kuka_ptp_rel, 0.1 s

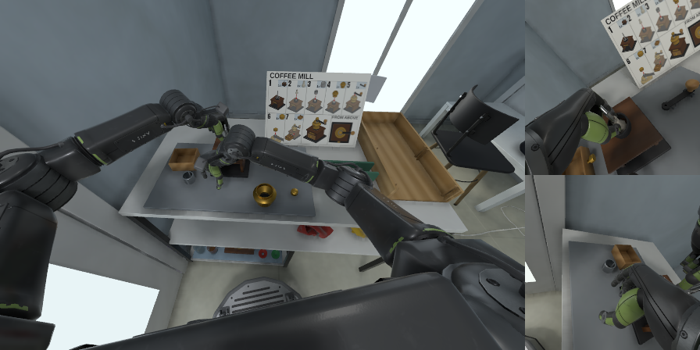R joints 57 13 -62 95 -131 72 -147, 473 92 92, -13 15 -98, 77 64 0, 35, tips 15 12 125, 15 81 126, 6 43 74, -10 40 66, -22 39 60. L joints 82 26 -83 81 -114 54 -137, 610 26 147, -2 -22 -98, -94 34 -5, 2, tips 15 -36 124, 16 -60 126, 7 -45 62, -10 -43 56, -22 -42 51. Torso joints 357. Base. Camera 99 -13 559, 61 -11 -78, -18 -98 0

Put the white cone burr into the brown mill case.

R: GRIP(35.2)
L: GRIP(0.0)
L: SET_thumb({thumb_x -0.4, thumb_y 5.8, thumb_z 2.4})
L: SET_index({index_x -0.9, index_y -6.9, index_z 3.1})
